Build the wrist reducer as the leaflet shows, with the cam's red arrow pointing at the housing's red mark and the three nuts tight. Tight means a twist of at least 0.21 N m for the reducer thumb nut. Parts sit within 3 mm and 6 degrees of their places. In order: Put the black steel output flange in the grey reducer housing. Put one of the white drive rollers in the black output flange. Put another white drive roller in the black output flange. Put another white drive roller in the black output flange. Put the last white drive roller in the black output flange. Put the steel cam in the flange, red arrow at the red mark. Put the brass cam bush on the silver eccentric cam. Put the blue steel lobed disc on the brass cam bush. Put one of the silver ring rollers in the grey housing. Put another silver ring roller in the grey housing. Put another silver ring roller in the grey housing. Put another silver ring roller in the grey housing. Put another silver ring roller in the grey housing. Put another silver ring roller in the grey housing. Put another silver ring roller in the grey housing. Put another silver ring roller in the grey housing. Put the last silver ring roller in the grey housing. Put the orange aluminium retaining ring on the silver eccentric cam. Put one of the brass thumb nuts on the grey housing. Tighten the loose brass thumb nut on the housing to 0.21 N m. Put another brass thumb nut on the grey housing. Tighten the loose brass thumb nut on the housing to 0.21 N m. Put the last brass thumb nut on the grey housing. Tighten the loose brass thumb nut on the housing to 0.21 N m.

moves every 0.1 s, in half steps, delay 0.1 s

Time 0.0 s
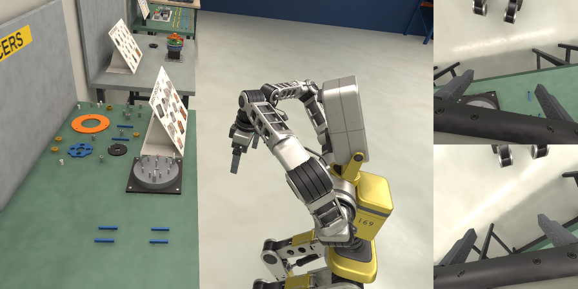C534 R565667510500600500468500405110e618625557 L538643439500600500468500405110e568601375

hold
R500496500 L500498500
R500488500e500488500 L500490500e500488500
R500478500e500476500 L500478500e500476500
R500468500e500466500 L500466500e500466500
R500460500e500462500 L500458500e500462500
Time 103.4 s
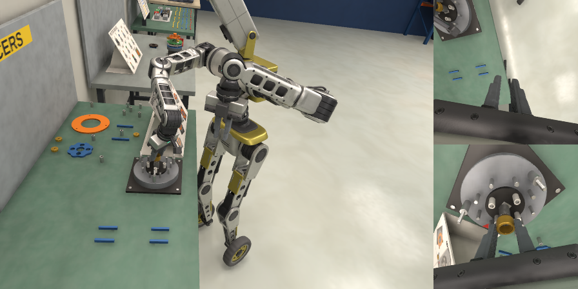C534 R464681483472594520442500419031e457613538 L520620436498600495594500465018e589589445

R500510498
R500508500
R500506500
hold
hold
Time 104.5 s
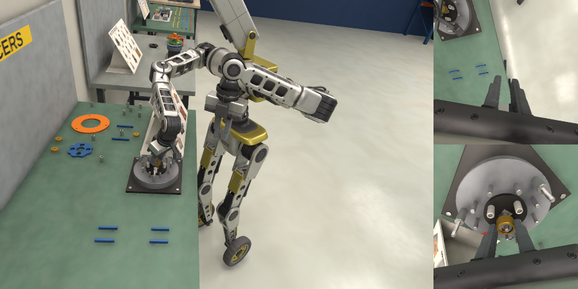C534 R464687482472594520442500419031e458616538 L520620436498600494594500465018e589589445

R500516500
R500508500
hold
hold
hold
R500500500500500500510
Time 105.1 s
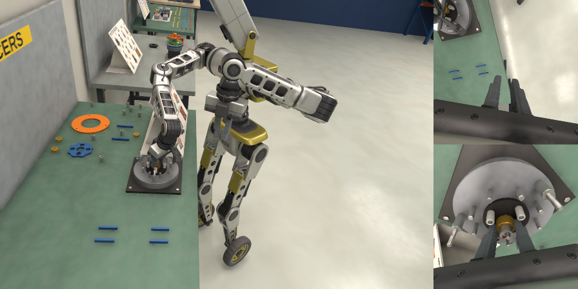C534 R464690482472594520442500419031e459618537 L520620436498600494594500465018e589589445

R500500500500500500505
hold
hold
R500486500
R500460500
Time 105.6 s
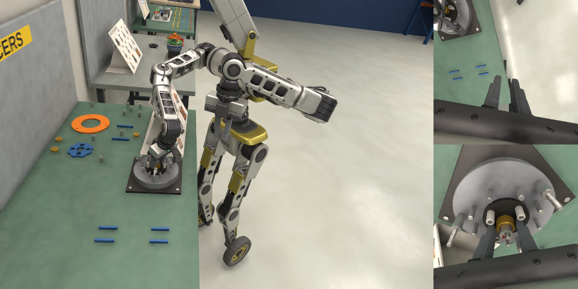C534 R464690482472594520442500419036e459618537 L520620436498600494594500465018e589589445

R500440498
R500432500499500498500
R502438499492500490500
R505450497486500480500
R505458495483500475500
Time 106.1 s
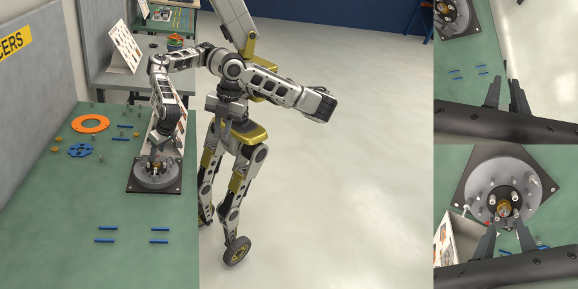C534 R464675482477596516442500419036e455610540 L520620436498600495594500465018e589589445

R507462496482500473500
R507464496482500473500
R505468495485500478500
R503478497489500485500
hold
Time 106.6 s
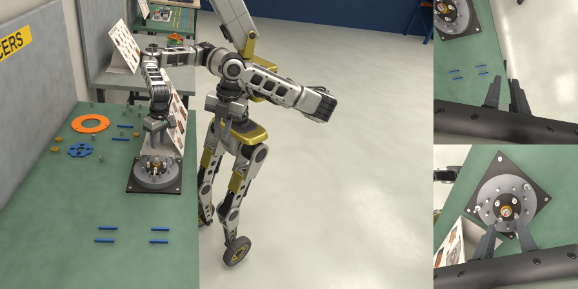C534 R466665481499600501442500418036e445608549 L520620436498600495594500465018e589589445

hold
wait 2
B499500501
B492500507
B479500519
B465499532
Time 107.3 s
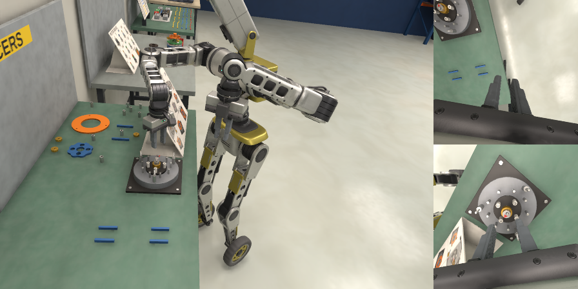C534 R467665481500600500443500418036e445608550 L521620436498600495594500466018e591589446

R508496502 L510496503 B453498542
B444498549
B440497553
B441497553
B446497549
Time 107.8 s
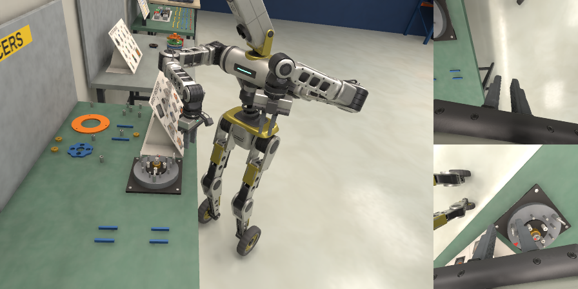C534 R499665487500600500456500410036e467608552 L561620452499600494598500481018e627589473

R498500499 B454498541
B466499531
L496502498 B480500518
R495502497 B496500507
L493502496 B511500502
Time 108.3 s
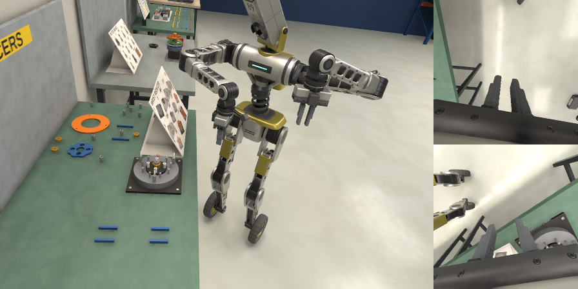C534 R526664498500600500469500405036e485607557 L592620471499600494600500495018e654589501

B525500503
L498502496 B538500505
B549500507
R498502499 B556501509
B560501510
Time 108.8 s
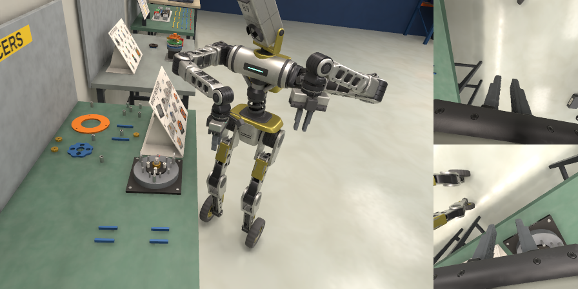C534 R520664484500600500471500404036e478607543 L586620458500600494600500496018e648589489

B561501510
B559500509
B553500508
B544500507
B532500505
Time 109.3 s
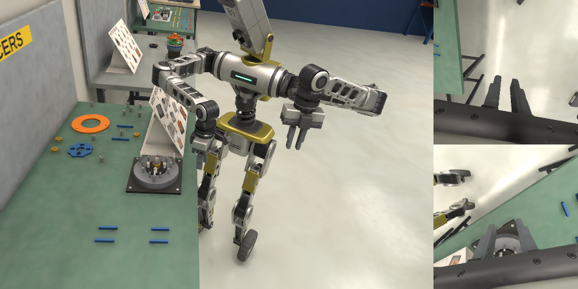C534 R507665454500600500474500403036e464607512 L574620431500600494600500500018e636589464

B519500503
hold
hold
hold
hold
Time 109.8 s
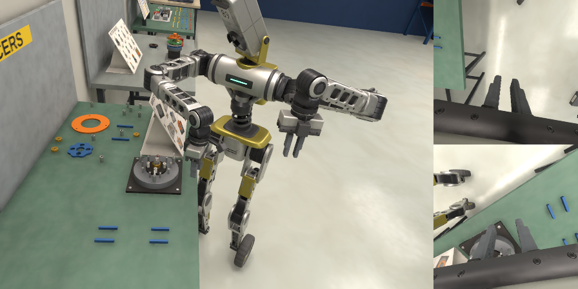C534 R504665446500600500475500403036e460608503 L571620423500600494600500501018e632589456

hold
hold
R500500500
hold
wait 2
R471500514500506500540
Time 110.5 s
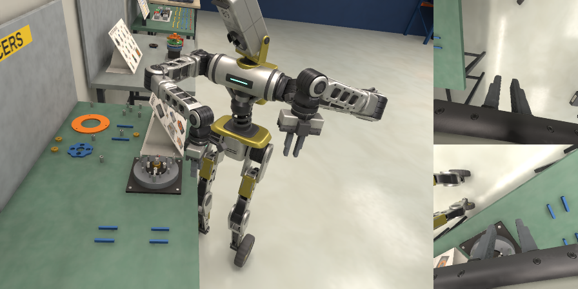C534 R504665446500600500475500403036e460608503 L571620423500600494600500501018e632589456

R438500531501510503540
R413500543501514503540
R405500547501516503534
R400500548502518504500
R399502550503518502500
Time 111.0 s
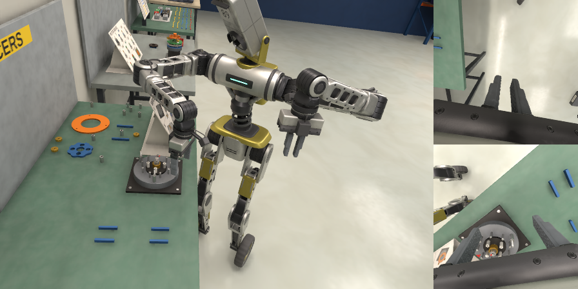C534 R488665454498600500466499406108e446607512 L571620423500600494600500501018e632589456

R400506551503518502500
R400512551502518504500
R401516549502518504500
R403520547503516502500
R403524547503516502500
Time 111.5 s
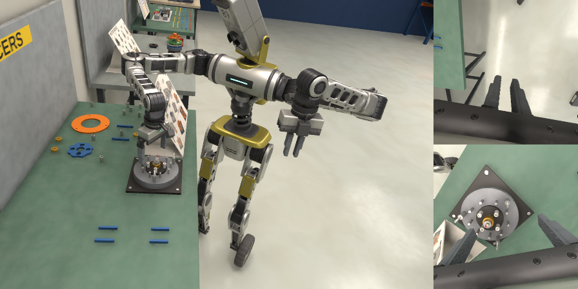C534 R461667467496600502450500413110e431608531 L571620423500600494600500501018e632589456

R404528549502518504500
R404530549502518504500
R404530549502518504500e480506559
R404528549503516502500e485504555
R403528547503516502500e488502550
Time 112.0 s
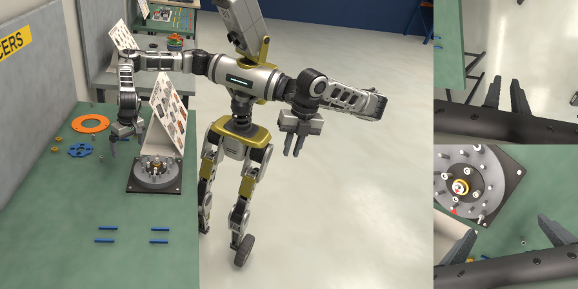C534 R435674480494600505437500422110e424611548 L571620423500600494600500501018e632589456

R403528547502518504500
R405526547502518504500
R404528549503518502500
R403526547503518502500
R404526549502518504500
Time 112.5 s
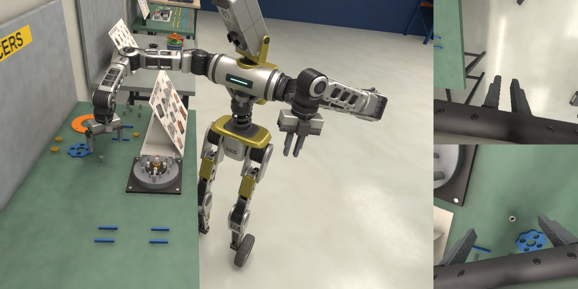C534 R409682493493599509425501434110e421613558 L571620423500600494600500501018e632589456

R404524549502516504500
R404524549502516504500
R408526546503516502500
R426532537502512501500
R452536525501508503500
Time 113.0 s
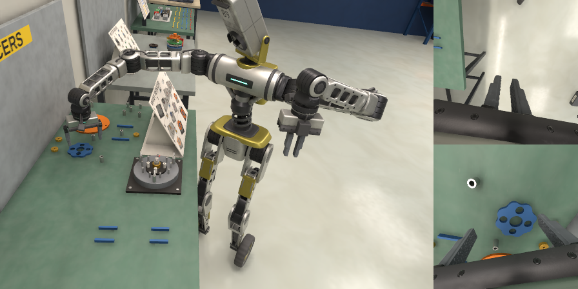C534 R383689506493599512416501446110e421616560 L571620423500600494600500501018e632589456

R478526511
hold
hold
hold
R498522503
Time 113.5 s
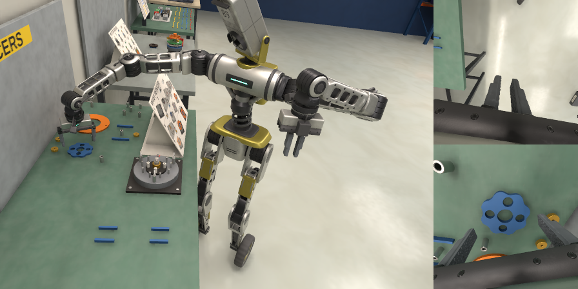C534 R376694510492599513414500449110e422619558 L571620423500600494600500501018e632589456

R494546508
R497552508
R498540506
R498522503
hold
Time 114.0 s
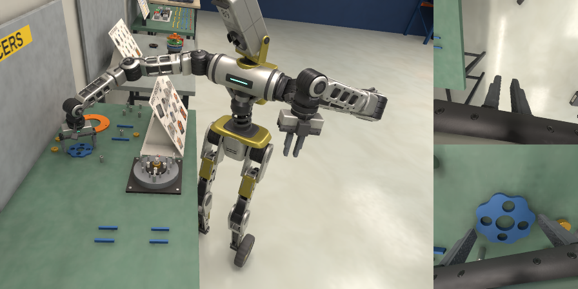C534 R375703511492599513414500449110e423623556 L571620423500600494600500501018e632589456

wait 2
R500498500500500500460
R500500500500500500460
R500500500500500500460
hold
R500500500500500500460
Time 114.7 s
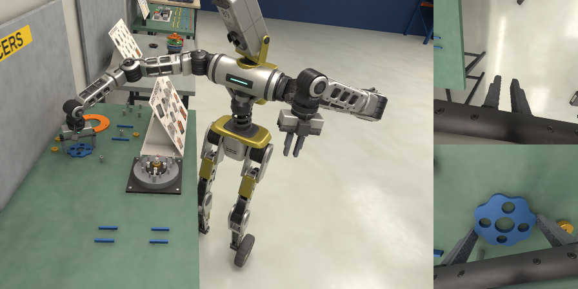C534 R375704511492599513414500449104e423624555 L571620423500600494600500501018e632589456

R500500500500500500490
R500500500500500500490
R500500500500500500490
R501484498
R503458495
R508432491498496499500
R517414490498488499500
R532412488498478499500
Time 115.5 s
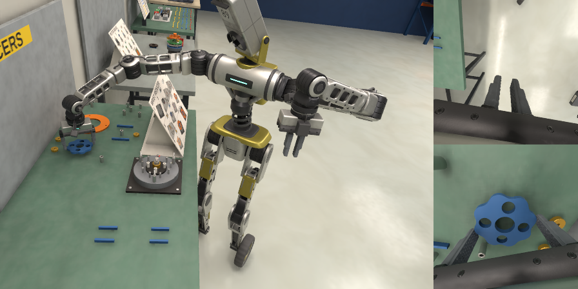C534 R376697510492599513414500448104e422620558 L571620423500600494600500501018e632589456

R556418485498470496500e494458542
R569424484499466494500
R574426483499466494500
R574426483498466496500
R574424483498466496500
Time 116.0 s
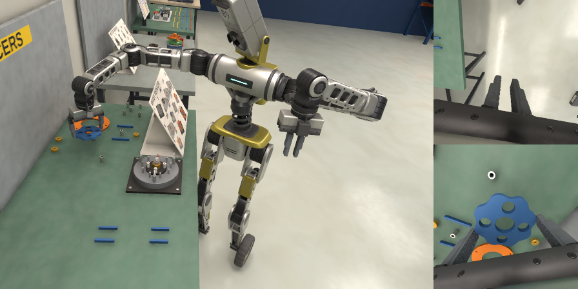C534 R391675507492599509431501427104e421611568 L571620423500600494600500501018e632589456

R574424483499464494500
R574426483499464494500
R574426483499466494500
R576424481497466493500
R576424481497464493500
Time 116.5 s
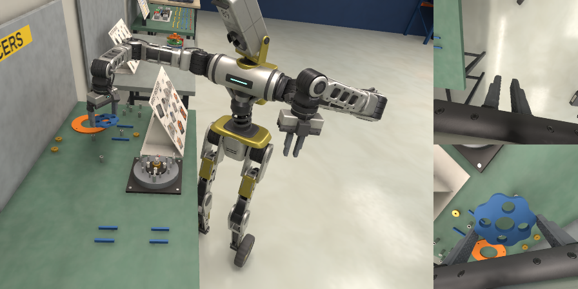C534 R410656502493600505458502409104e421606571 L571620423500600494600500501018e632589456

R576424481499464494500
R576424481499466494500
R576424481499466494500e505466472
R574426483498464496500
R574426483498464496500
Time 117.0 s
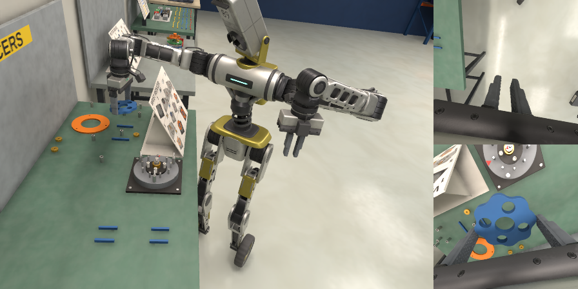C534 R430636498497600502489502401104e422600566 L571620423500600494600500501018e632589456

R569432484499468494500e511462466
R559440487499474494500e514454476
R540458491499482497500e512462486
R517480497e506482495
Re501496498
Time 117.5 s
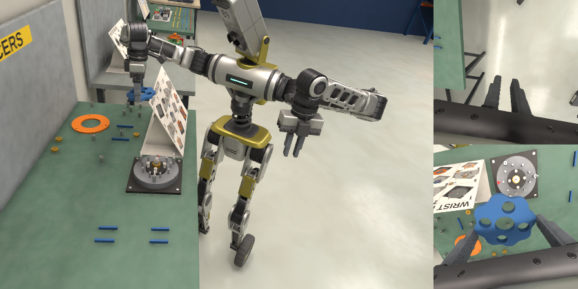C534 R446620494500600500516500401104e425589559 L571620423500600494600500501018e632589456

R500498500498500499500
hold
hold
B500500496
B501500485
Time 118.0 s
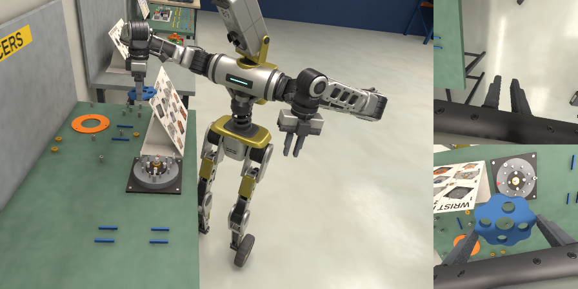C534 R447620494500600500517500401104e425589559 L571620423500600494600500501018e632589456

B502500469
R496498502 L497500501 B503500453
B504500441
L497500501 B505500434
B505500431
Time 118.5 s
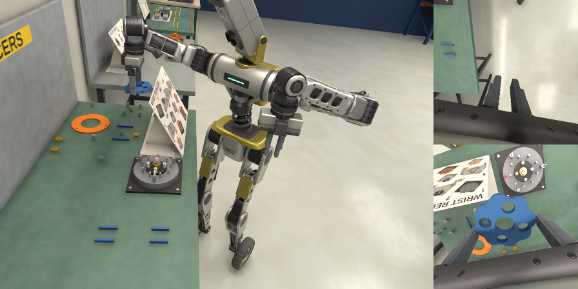C534 R439620508500600500504500400104e426589574 L553620420499600494599500488018e618589445

R502498501 B504499433
B504499440
B503500450
B502500464
R503496497 B501500481
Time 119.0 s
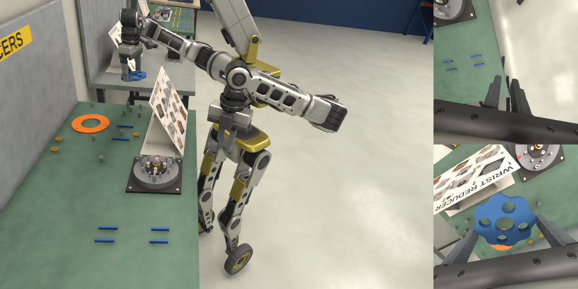C534 R430620533500600499480499402104e433589601 L521620422498600494594500465018e590589431

L504498499 B501500490
R501496496 B503500484
R500496500 B506500468
L496500501 B510500452
B512499440
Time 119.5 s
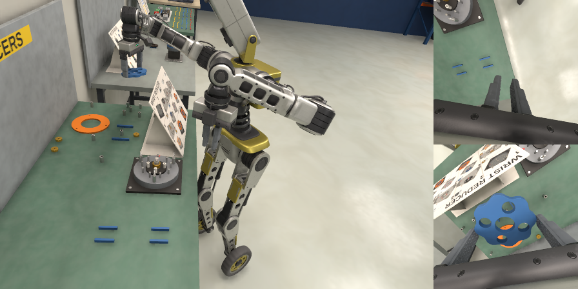C534 R428620541500600500472500404104e436589609 L510620423497600495591500457018e579589427

L498500502 B513499434
B512499434
R502498502 B511500438
B510500447
B508500461
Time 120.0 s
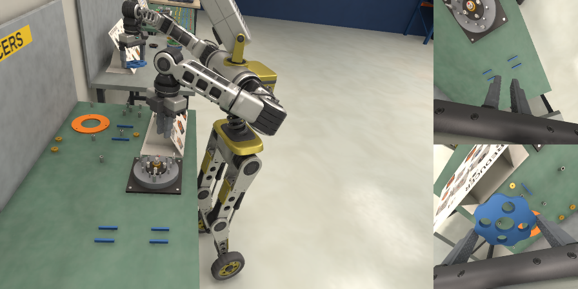C534 R424620566500600500451500413104e447589630 L475620432496600495578500438018e544589420

R501496496 B504499478
R501496496 L504500497
L506500497
hold
hold
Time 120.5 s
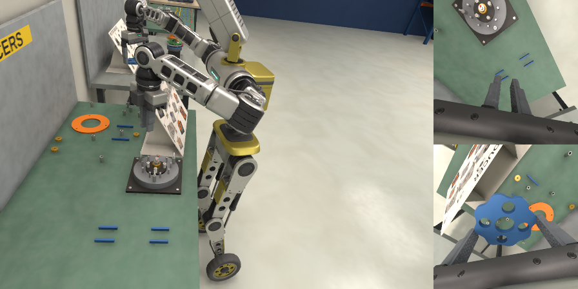C534 R424620574500600500444500417104e452589636 L465620437496600496573500432018e532589419

hold
hold
hold
hold
E507501
E528506
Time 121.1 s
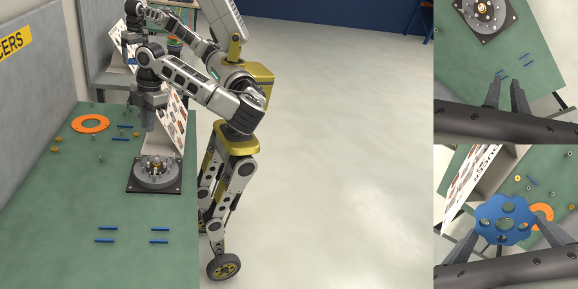C534 R424620574500600500444500417104e452589636 L465620437496600496573500432018e532589419

E554513
E571517
E566516
E543510
hold
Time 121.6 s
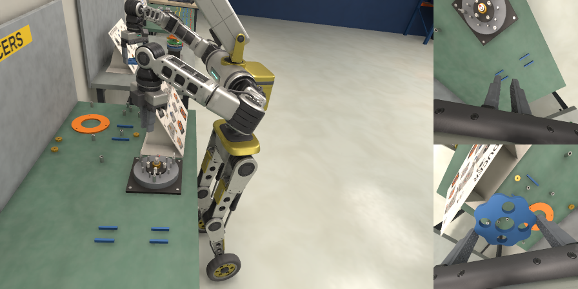C534 R424620574500600500444500417104e452589636 L465620437496600496573500432018e532589419

hold
hold
hold
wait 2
L503500482498508502500
L508500461497516504500
